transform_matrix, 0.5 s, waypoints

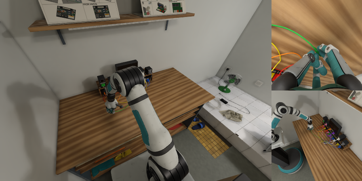R 626 116 53, 2 9 -100, 23 97 9, 21, tips 0 28 99, 14 -4 147, 10 10 148, -10 10 147, -14 -5 147. Base. Camera 19 154 835, 67 -30 -68, -41 -91 0
matrix: -0.973 0.230 0.021 0.626 0.231 0.969 0.092 0.116 0.000 0.095 -0.995 0.053; gripper: 0.021; thumb: 0.000 0.028 0.099; index: 0.014 -0.004 0.147; middle: 0.010 0.010 0.148; ring: -0.010 0.010 0.147; little: -0.014 -0.005 0.147
base: 0.000 0.000 0.000

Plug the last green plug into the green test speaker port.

matrix: -0.699 0.712 0.061 0.635 0.715 0.697 0.052 0.088 -0.006 0.080 -0.997 0.052; gripper: 0.007; thumb: 0.000 0.027 0.099; index: 0.013 -0.004 0.147; middle: 0.003 0.009 0.146; ring: -0.002 0.008 0.144
base: 0.000 0.001 0.000
